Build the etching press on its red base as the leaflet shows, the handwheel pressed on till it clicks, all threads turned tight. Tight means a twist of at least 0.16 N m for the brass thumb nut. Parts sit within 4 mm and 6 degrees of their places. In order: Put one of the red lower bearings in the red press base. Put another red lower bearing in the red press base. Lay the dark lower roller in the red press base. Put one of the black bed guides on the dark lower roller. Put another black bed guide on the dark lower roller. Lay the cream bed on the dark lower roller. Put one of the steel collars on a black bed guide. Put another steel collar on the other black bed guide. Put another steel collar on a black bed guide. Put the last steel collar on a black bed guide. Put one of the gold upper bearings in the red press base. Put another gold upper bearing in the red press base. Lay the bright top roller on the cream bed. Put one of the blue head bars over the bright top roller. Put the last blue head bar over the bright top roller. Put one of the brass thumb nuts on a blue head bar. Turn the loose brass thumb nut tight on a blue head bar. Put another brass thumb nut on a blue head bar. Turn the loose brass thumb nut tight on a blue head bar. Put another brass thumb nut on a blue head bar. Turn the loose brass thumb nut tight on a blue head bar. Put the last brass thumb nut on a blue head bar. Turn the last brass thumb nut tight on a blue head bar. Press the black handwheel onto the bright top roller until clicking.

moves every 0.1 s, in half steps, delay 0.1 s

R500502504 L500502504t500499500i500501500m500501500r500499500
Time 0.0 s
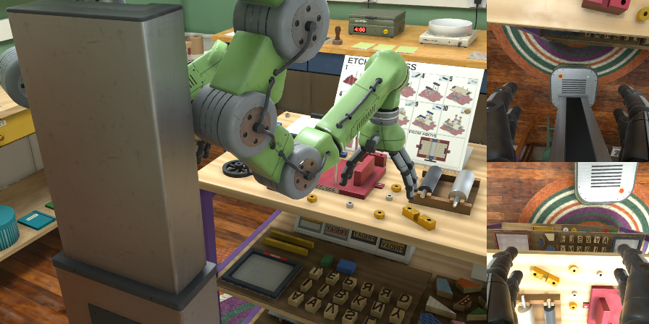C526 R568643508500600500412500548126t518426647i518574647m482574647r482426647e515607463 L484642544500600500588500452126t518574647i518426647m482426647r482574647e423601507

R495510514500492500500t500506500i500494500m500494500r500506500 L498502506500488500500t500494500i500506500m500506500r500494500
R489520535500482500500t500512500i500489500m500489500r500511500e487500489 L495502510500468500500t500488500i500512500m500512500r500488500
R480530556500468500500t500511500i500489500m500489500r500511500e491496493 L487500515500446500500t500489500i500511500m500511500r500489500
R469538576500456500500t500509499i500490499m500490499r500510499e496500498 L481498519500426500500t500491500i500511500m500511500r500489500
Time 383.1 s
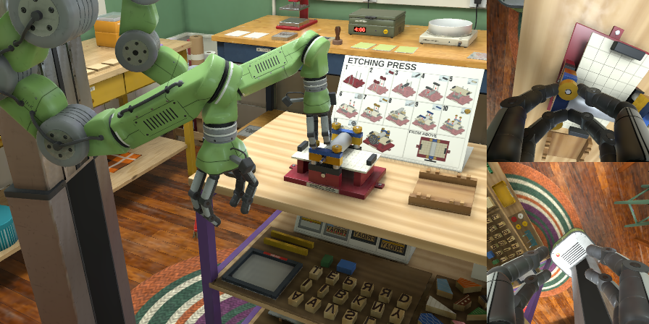C526 R485631466500600500419500441048t518468646i518532647m482532646r482468647e416596481 L546646576511599495534500594018t519517646i518483646m482495642r482505642e467606577

L493504490500612500500
L489504493500614500500
L490504495500614500500
L488504499500614500500
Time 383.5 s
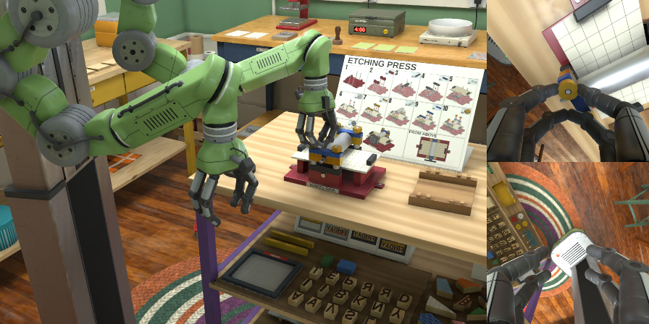C526 R485631466500600500419500441048t518468646i518532647m482532646r482468647e416596481 L543646574505599489593500537018t519517646i518483646m482495642r482505642e468602578

L488504503500614500500
L488504505500614500500
L491504509500614500500
L493504513500614500500
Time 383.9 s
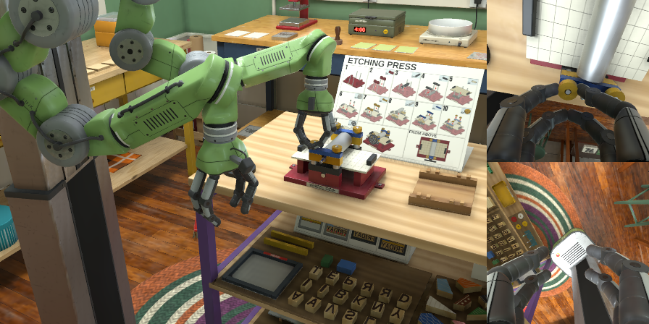C526 R485631466500600500419500441048t518468646i518532647m482532646r482468647e416596481 L540646574495599489589500454018t519517646i518483646m482495642r482505642e469596578

L495504514500614500500
L497504516500614500500
L501504516500614500500
L505504516500614500500
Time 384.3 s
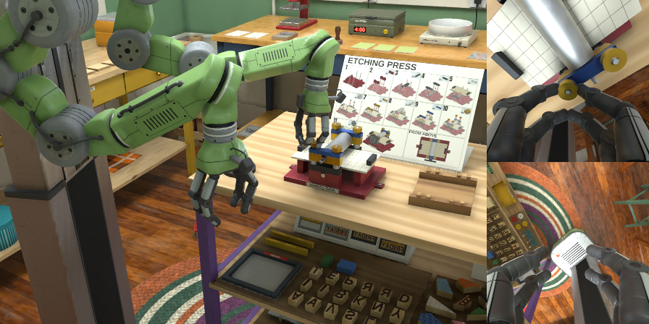C526 R485631466500600500419500441048t518468646i518532647m482532646r482468647e416596481 L537647577489599497524499403018t519517646i518483646m482495642r482505642e470590577

L505504514500588500500
L507504508500544500500
hold
hold
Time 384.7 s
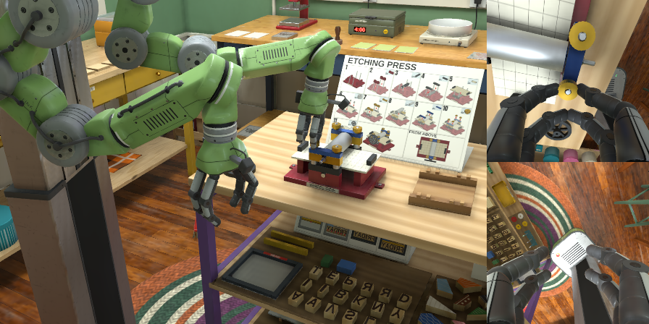C526 R485631466500600500419500441048t518468646i518532647m482532646r482468647e416596481 L537647579489599504465500406018t519517646i518483646m482495642r482505642e470587577

L504504500500496500500t500483493i501524489m500513493r500486493
L504504500500492500500t500494498i500509497m500505498r500495498
L504504500500482500500t500501500i500499500m500499500r500501500
L504504496500464500500t500501500m500499500r500501500
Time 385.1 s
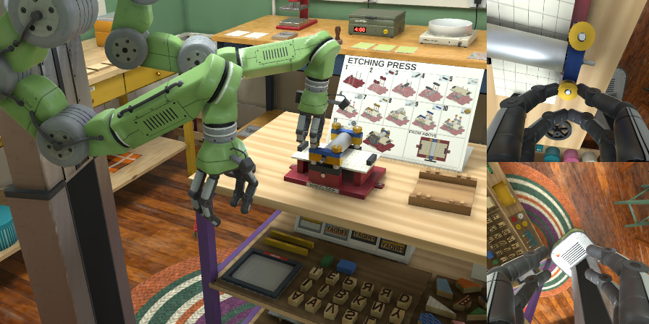C526 R485631466500600500419500441048t518468646i518532647m482532646r482468647e416596481 L538647579489599504465500406019t519517646i518482646m482495642r482506642e470587577

L503504492500432500500t500501500i500499500m500499500r500501500
L503504488498402500500t500502500i500499500m500498500r500502500
L505504488498388502500t500505500i500495500m500492501r500508501
L509506487500386502500t500507500i500493500m500487503r500513503
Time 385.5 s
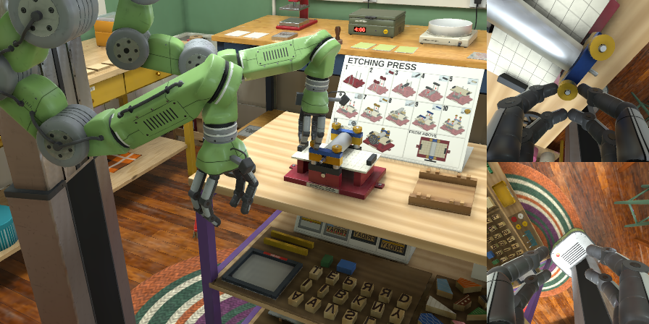C526 R485631466500600500419500441048t518468646i518532647m482532646r482468647e416596481 L538646577489599500502500400024t518519646i518480647m482493642r482508643e470590577

L511506489500386500500t500504500i500495500m500486503r500513503
L513504491500388500500i500498500m500490503r500510503
L518504495498386502500m500494502
L520504497498386502500i500501500m500496501r500503501
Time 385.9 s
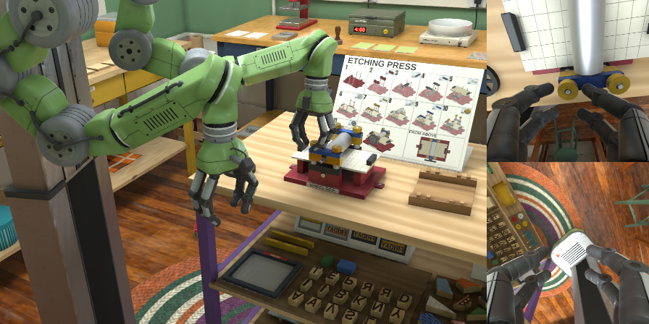C526 R485631466500600500419500441048t518468646i518532647m482532646r482468647e416596481 L539646574494599490583499444036t518525646i518474647m482478646r482522646e469596578

L518506499500386500500r500502500
L518504505500386500500
L517504507500386502500
L517504509500386502500
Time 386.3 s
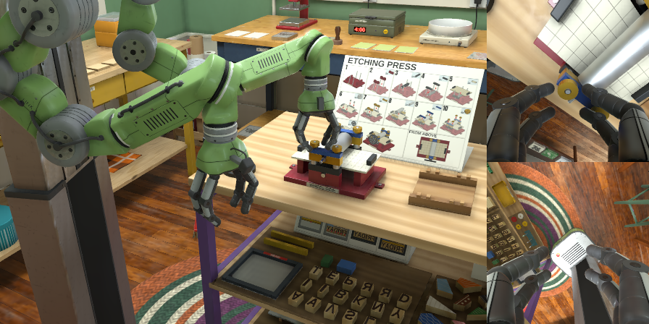C526 R485631466500600500419500441048t518468646i518532647m482532646r482468647e416596481 L543646573504599488596500526035t518525646i518474647m482475647r482524646e468603578

L517506511500386500500
L513506513500388500500
L509504515500388500500
L505506518498386502500
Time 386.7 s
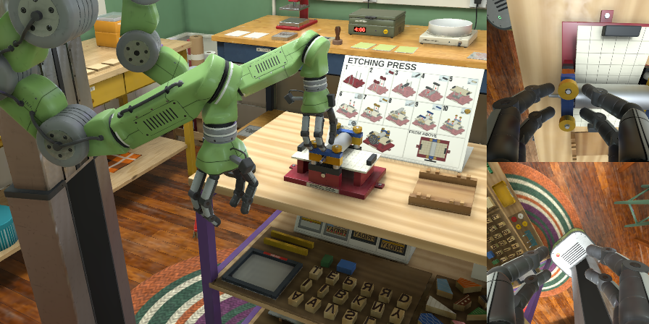C526 R485631466500600500419500441048t518468646i518532647m482532646r482468647e416596481 L546646576511599494544500590035t518525646i518475647m482475647r482525646e467607577

L503506518498386502500
L499504516500386500500
L503502518502386500500
L497508514500386502500
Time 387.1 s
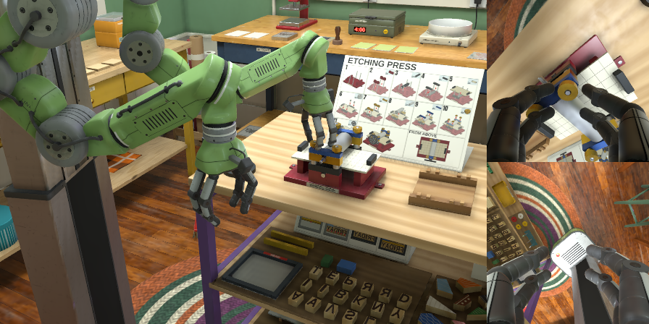C526 R484631466500600500419500441048t518468646i518532647m482532646r482468647e416596481 L545646579512599504461501592035t518525646i518475647m482474646r482525646e467610577

L493506511500386502500
L488504507500386502500
L488504505500386500500
L488506503500386500500
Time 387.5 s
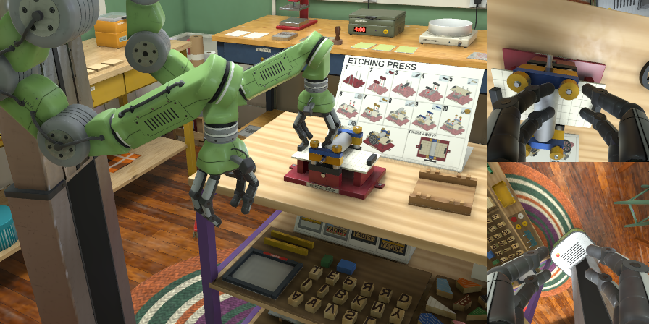C526 R485631466500600500419500441048t518468646i518532647m482532646r482468647e416596481 L544646582505599511409500541035t518525646i518475647m482474646r482525646e470611576

L490506499500388500500
L492508497498396502500
L496506498498434502500
L500506500500476502500
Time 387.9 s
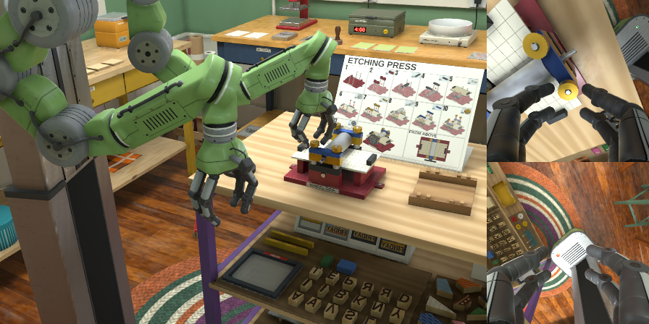C526 R485631466500600500419500441048t518468646i518532647m482532646r482468647e416596481 L540646581495599510413500450035t518525646i518475647m482474646r482525646e472609576

hold
hold
L504508502500504500500t500497500i500503500m500503500r500498500
L504508502500508500500t500492500i500508500m500508500r500492500
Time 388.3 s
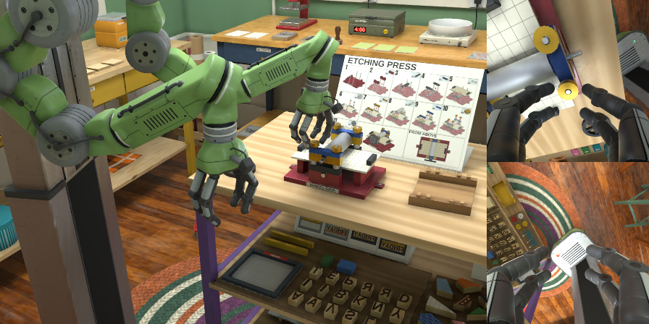C526 R485631466500600500419500441048t518468646i518532647m482532646r482468647e416596481 L539646581493599509419500441035t518525646i518475647m482474646r482525646e472608576

L506506504500518500500t500488500i500512500m500512500r500489500
L508506505500536500500t500490500i500511500m500511500r500489500
L512506505500568500500t500495498i500508497m500507497r500493497
L516508505500598500500t500487493i500520490m500516492r500484492
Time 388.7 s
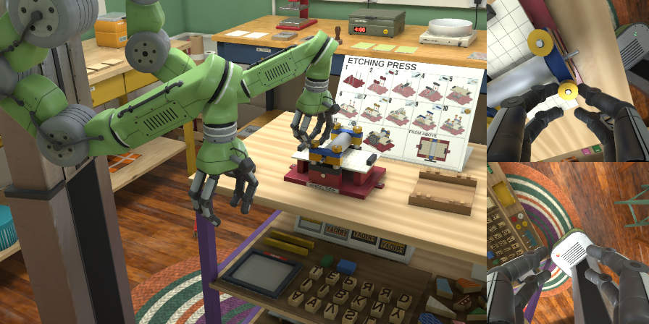C526 R485631466500600500419500441048t518468646i518532647m482532646r482468647e416596481 L540646581494599510413500450021t519518647i518481647m482483647r482517646e472608576

L520508503500612500500t500479489i500531483m500524486r500476486
L520506501500614498500r500480489
L518504497500612498500t500476489i500531484m500518490r500482491
L518504495500612500500
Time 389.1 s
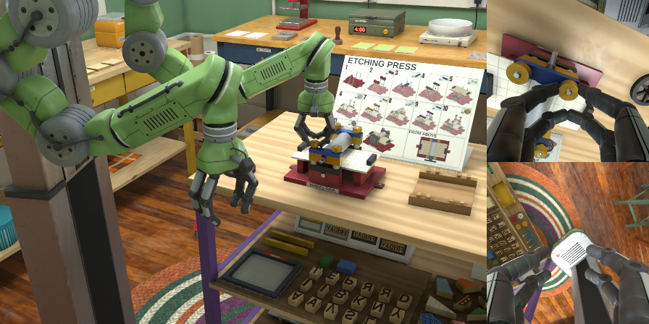C526 R485631466500600500419500441048t518468646i518532647m482532646r482468647e416596481 L543647582502599511402500521018t519517646i518484646m482495641r482505641e469609576

L515504491500612500500
L513504489500614500500
L511504487500614500500
L507504485500614498500
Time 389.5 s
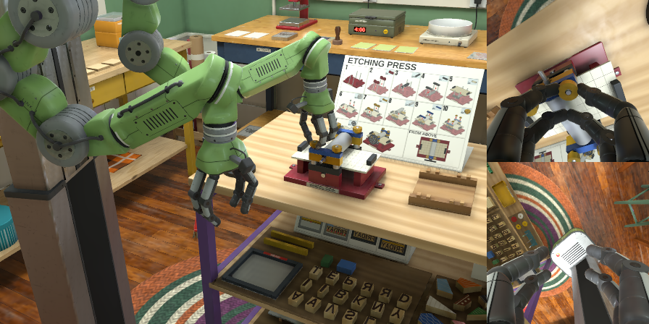C526 R485631466500600500419500441048t518468646i518532647m482532646r482468647e416596481 L545647579511599504460500592018t519517646i518483646m482494642r482505642e467608577

L503504486498614498500
L501504486498614500500
L499504486500612500500
L495504488500612500500
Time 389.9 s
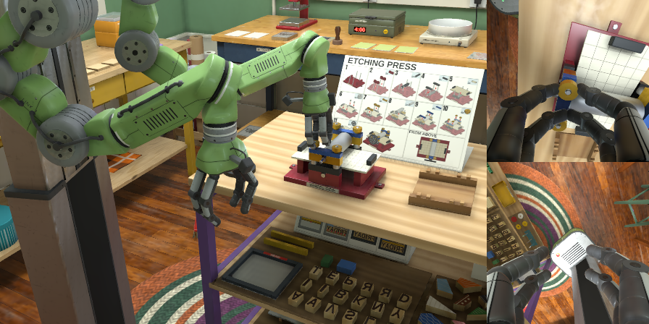C526 R485631466500600500419500441048t518468646i518532647m482532646r482468647e416596481 L545647576511599494544501590018t519517646i518483646m482494642r482505642e467606577

L491504491500614500500
L489504493500614500500
L490504497500614500500
L488504499500614500500
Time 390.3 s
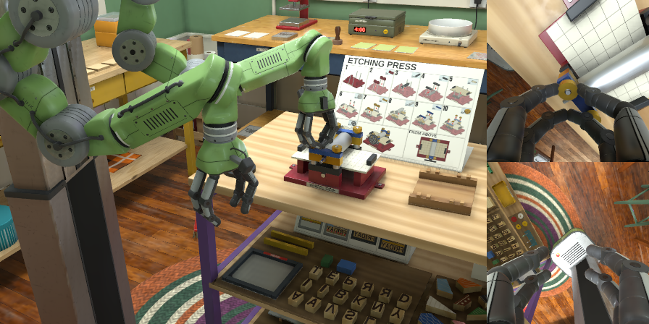C526 R485631466500600500419500441048t518468646i518532647m482532646r482468647e416596481 L543647574503599488596500527018t519517646i518483646m482494642r482505642e468602578

L488504503500614500500
L488504507500614500500
L491504509500614500500
L493504511500614500500i501532483
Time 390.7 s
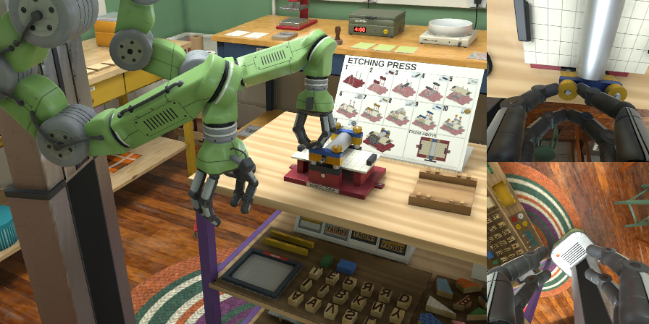C526 R485631466500600500419500441048t518468646i518532647m482532646r482468647e416596481 L539647574494599490583499445018t519516646i518483646m482494642r482505642e469596578

L495504514500614500500i501532483
L499504516500614500500i501532483
L501504516500614500500i501532483
L505504516500606500500i501532483
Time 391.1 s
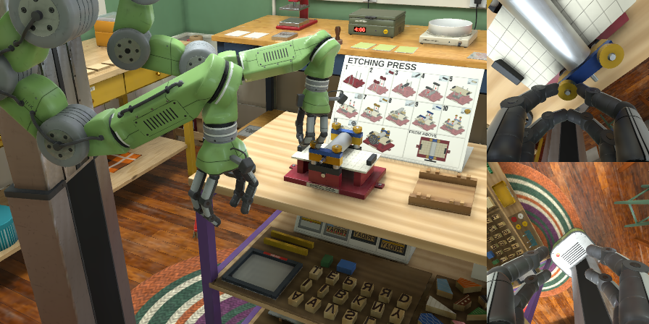C526 R485631466500600500419500441048t518468646i518532647m482532646r482468647e416596481 L538647577489599496524499403018t519516646i518483646m482494642r482505642e470590577

L505504510500566500500i502532483
L504504504500524500500i502532483
L504504502i502532483
L504504502500500500500i502532483
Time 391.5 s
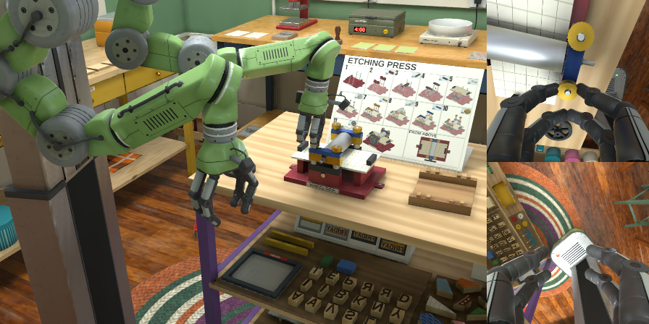C526 R485631466500600500419500441048t518468646i518532647m482532646r482468647e416596481 L538647579489599504463499407018t519516646i518483646m482494642r482505642e470587577

Lt499483493i501525489m500514493r500487493
L504504502500498500500t500494498i501509497m500505498r500495498
L504504500500492500500t500501500i500499500m500499500r500501500
L502504500500480500500t500501500i500499500r500501500
L502506498500464500500t500501500i500499500m500499500r500501500
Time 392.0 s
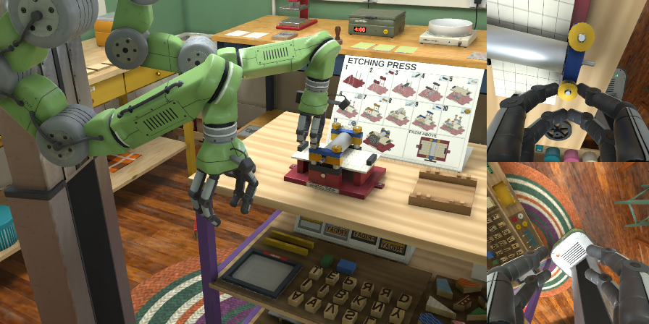C526 R485631466500600500419500441048t518468646i518532647m482532646r482468647e416596481 L538647579489599504465500406020t519518646i518481647m482493642r482506642e470587577

L501506492500432500500t500502500i500499500m500498500r500502500
L505504488500402502500t500505500i500495500m500492501r500508501
L507504487498386502500t500507500i500493500m500487503r500514503
L511504487498384500500t500504499m500487503r500514503
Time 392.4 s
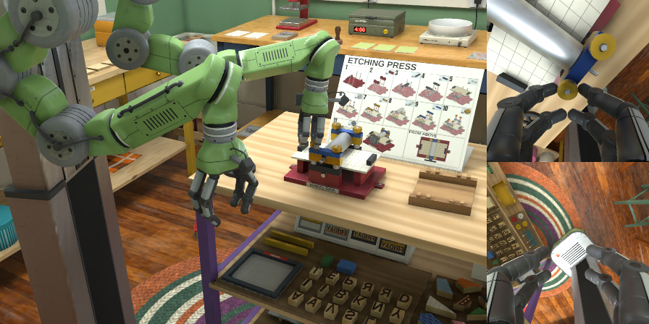C526 R485631466500600500419500441048t518468646i518532647m482532646r482468647e416596481 L537647577488599498513500401027t519521647i518478647m482490643r482509642e470590577

L511506489500384500500t500502500i500498500m500490503r500510503
L515504491500384502500r500506502
L518504493500382502500m500497501
L518504497500382500500m500498500r500502500
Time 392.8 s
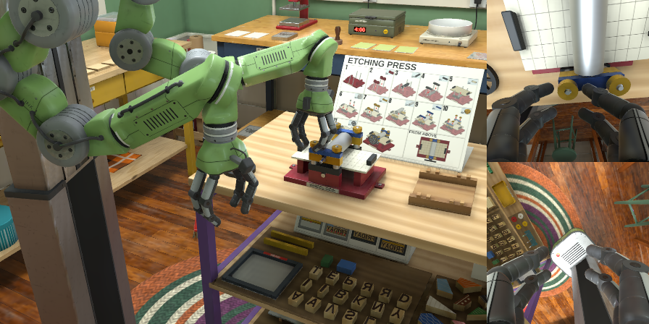C526 R485631466500600500419500441048t518468646i518532647m482532646r482468647e416596481 L539647574494599489584500446036t519526646i518474647m482477646r482523646e470596578

L518506501500384500500
L520504505500384500500m500499500r500501500
L519504507498384500500
L517506511498384500500
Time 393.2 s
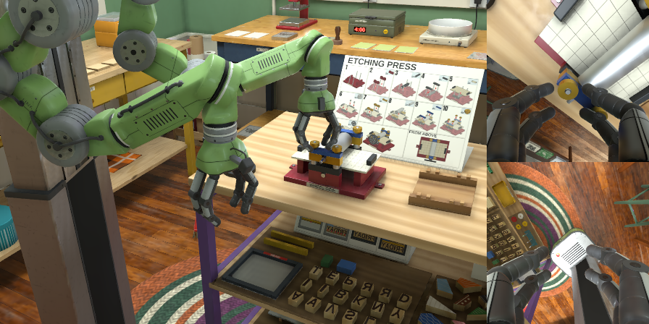C526 R485631466500600500419500441048t518468646i518532647m482532646r482468647e416596481 L543647573503599488598500520036t519526647i518474647m482475646r482525646e468603578

L515506513500384502500r500503501
L513506515500384502500r500501500
L509504515500384502500
L505504518500384502500
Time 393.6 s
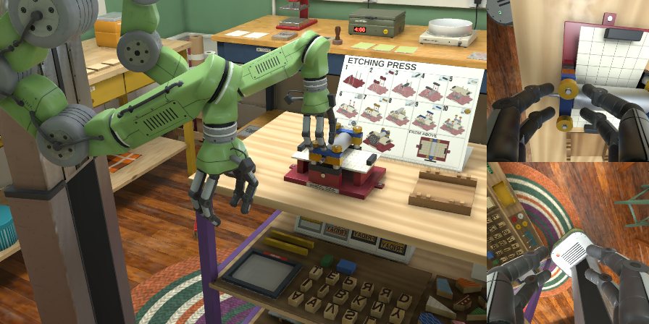C526 R485631466500600500419500441048t518468646i518532647m482532646r482468647e416596481 L546647576511599495538500593036t519526647i518474647m482475646r482526647e467608577

L501504518500382500500
L499504518500382500500
L501506516500382500500
L497508512500384502500
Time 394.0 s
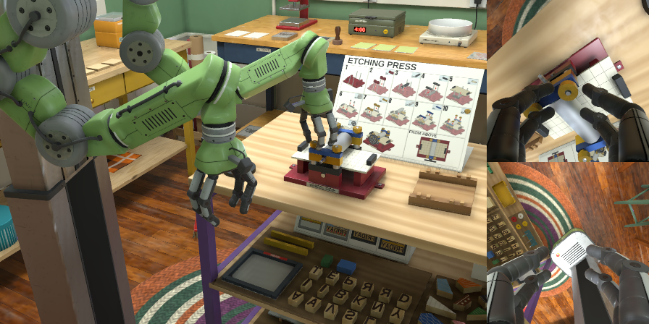C526 R484631466500600500419500441048t518468646i518532647m482532646r482468647e416596481 L545646579512599504463501593036t519526647i518474647m482474646r482526646e468610577

L493506509500384502500
L488504507500392500500
L490504505500432500500
L498506502
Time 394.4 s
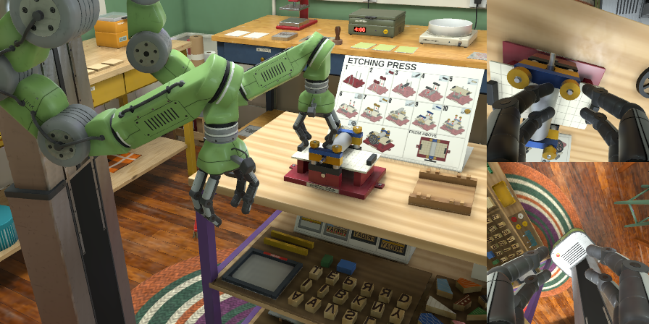C526 R485631466500600500419500441048t518468646i518532647m482532646r482468647e416596481 L543647582503599511403501522036t519526647i518474647m482475646r482526646e470611576

hold
hold
Lt500497500i500503500m500502500r500498500
L506506502500506500500t500491500i500509500m500508500r500492500
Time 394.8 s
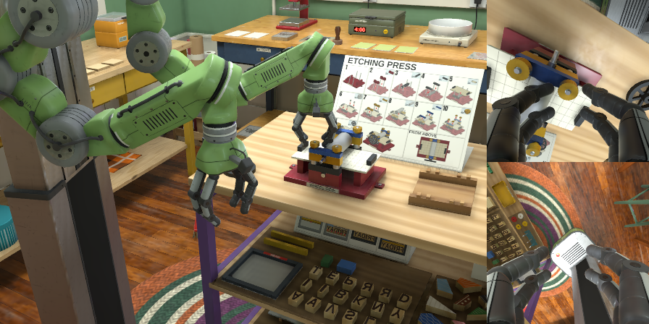C526 R485631466500600500419500441048t518468646i518532647m482532646r482468647e416596481 L542647582502599512401500512036t519526647i518474647m482475646r482526646e471611576

L506504502500520500500t500488500i500513500m500511500r500488500
L506504502500536500500t500489500i500512500m500512500r500488500
L512506499500568500500t500495497i500507496m500506497r500494497
L516506495500600500500t499485492i500522488m500517491r500483491
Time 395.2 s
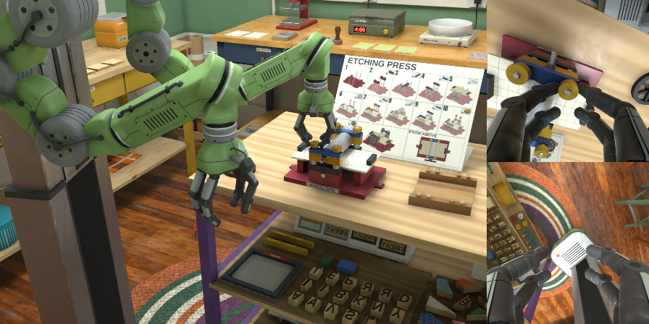C526 R485631466500600500419500441048t518468646i518532647m482532646r482468647e416596481 L543647582503599511402500522021t519519648i518482648m482483647r482517647e470611576

L518506493500614500500t499476486i500534479m500527483r500473483
L515504491500616500500t500475486i500535479m500525484r500475484
L511502487500616500500t500472486i500537479m500523487r500477487
L509502485500614498500
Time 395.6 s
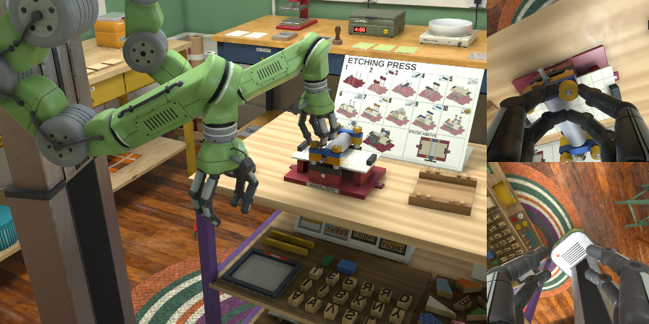C526 R485631466500600500419500441048t518468646i518532647m482532646r482468647e416596481 L545647580510599507443500582018t519517646i518484645m482495641r482505641e468610577

L505502486498616498500
L503502486500616500500m500523486r500477486
L499504486500616500500
L495502486500616500500
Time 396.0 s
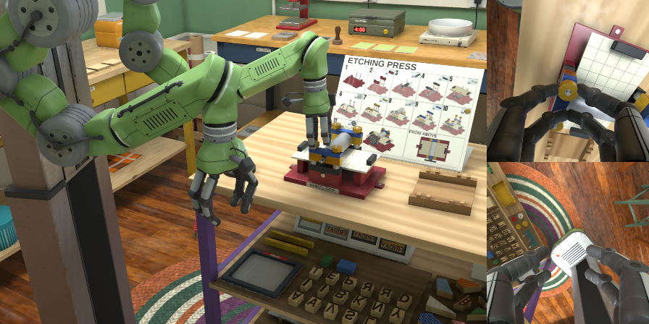C526 R485631467500600500419500441048t518468646i518532647m482532646r482468647e416596481 L546647576511599495536500593017t519517646i518483646m482495641r482505641e467609577

L493502488500616500500
L491504493500612500500
L492502495500590500500
L494502498500568500500
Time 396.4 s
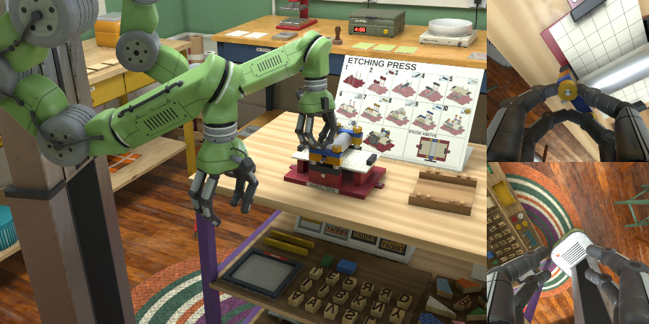C526 R485631466500600500419500441048t518468646i518532647m482532646r482468647e416596481 L543647574504599488594500534017t519516646i518483646m482495641r482505641e468605578

L496504498500558500500
L496502500500556500500
L496502500500556500500t499474487i500539478
L496504502500556500500
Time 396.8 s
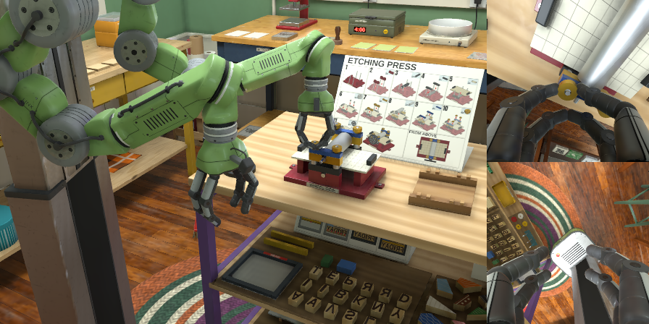C526 R485631466500600500419500441048t518468646i518532647m482532646r482468647e416596481 L541647573500599488600499492017t519516646i518483646m482495641r482505641e469602578

L496504504500556500500
L496504504500556500500
L496504506500558500500
L498504506500554500500
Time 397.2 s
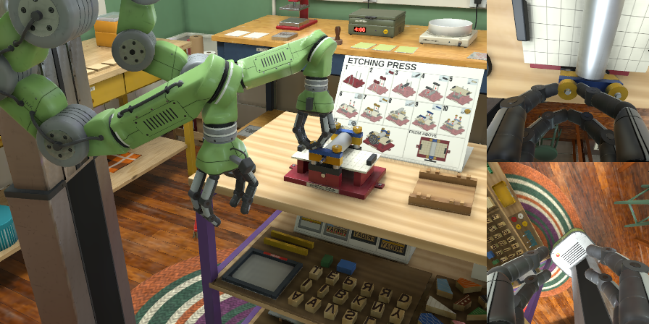C526 R485631466500600500419500441048t518468646i518532647m482532646r482468647e416596481 L539647574494599489586499448017t520516646i518482646m482495641r482505641e470598578

L500504504500534500500
Li501540476
hold
hold
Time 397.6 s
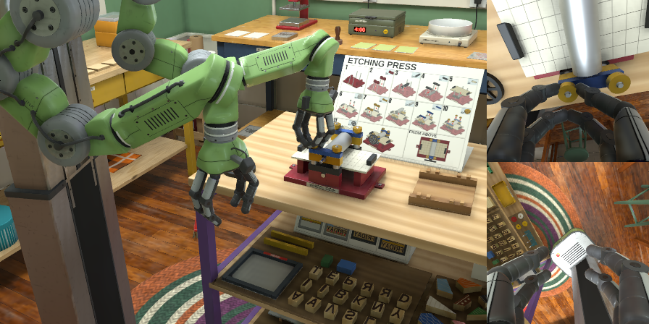C526 R485631467500600500419500441048t518468646i518532647m482532646r482468647e416596481 L539647575492599491570499429016t519516646i518483646m482495641r482505641e470596578

Lt499480491i501530484m500518490r500482490
L498502496t500493497i500511496m500506497r500494497
Lt500501500i500500501m500499500r500501500
Lt500501500i500499500
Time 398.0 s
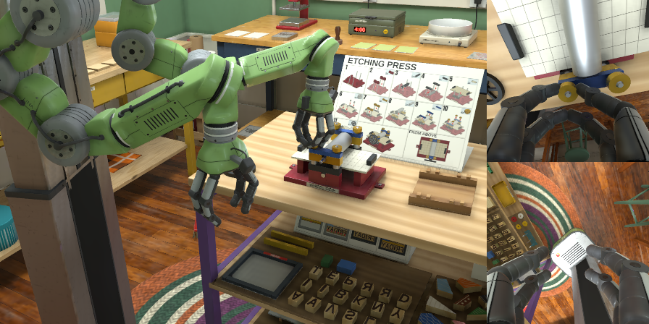C526 R485631467500600500419500441048t518468646i518532647m482532646r482468647e416596481 L539647575492599491570499428017t519516646i518483646m482495642r482505642e470596578

Lt500501500i500499500m500499500r500501500
Lt500501500i500499499m500498500r500502500
Lt499505499i500496499m500492501r500508501
L504506502t499509500i500492499m500486503r500515503
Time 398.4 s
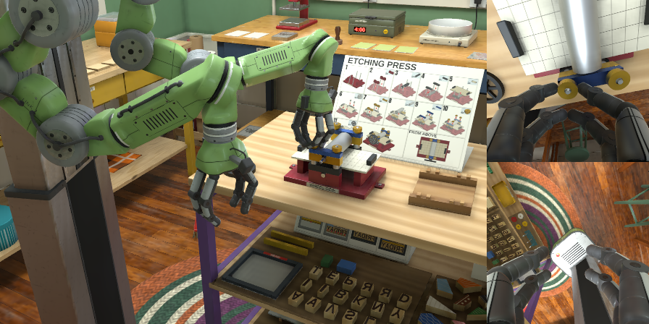C526 R485631466500600500419500441048t518468646i518532647m482532646r482468647e416596481 L538646574492599491570499428024t520519646i518479647m482492642r482508642e470596578

Lm500485503r500515503
Lt499503501i500496500m500489503r500511503
Lt500501500m500492502r500507502
L504502502t500506500i500494500m500490501r500510501
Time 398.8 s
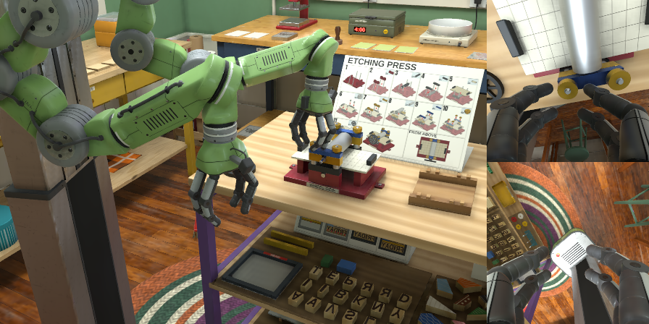C526 R485631466500600500419500441048t518468646i518532647m482532646r482468647e416596481 L539647575492599491570499428039t519528646i518472646m482477645r482523645e470596578

L502498500t500512500i500489500m500486500r500514500
L500484498502500500500t500516500i500484500m500483500r500518500
L498468494504498498500t500517500i500482500m500481500r500519500
L476482470513494489500t500517500i500482500m500481500r500519500
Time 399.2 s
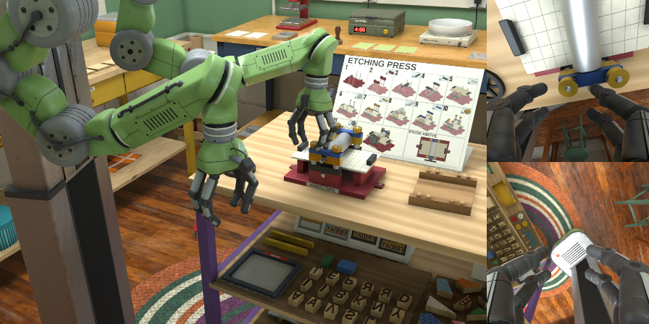C526 R485631466500600500419500441048t518468646i518532647m482532646r482468647e416596481 L538644574492599491570499429060t519539647i518463646m482463646r482537646e470595578

L445510440525486480500t500517500i500482500m500481500r500518500e394520478
L423526427534480471500t500516500i500482500m500482500r500518500
L413532432540478469500t500517500i500482500m500482500r500518500
L412538474546476467500
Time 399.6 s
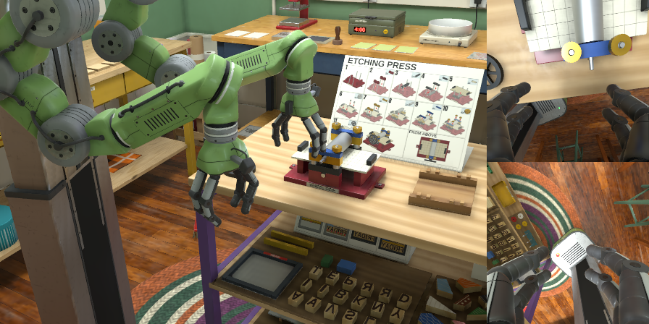C526 R485631466500600500419500441048t518468646i518532647m482532646r482468647e416596481 L528644564507599508576500435105t519561647i518440647m482439647r482561647e452599575

L418542526550474468500
L431540567548474472500m500499500
L444536590542478477500
L449536598541480481500e452504552
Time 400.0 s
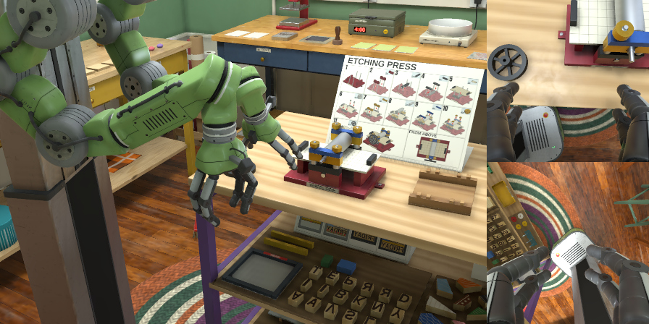C526 R485631466500600500419500441048t518468646i518532647m482532646r482468647e417596481 L510650567525586544587500451126t519573647i518428647m482427647r482573647e433603583

L449536598543480483500
L449534598545480485500
L451534598545480487500
L455544592541480489500
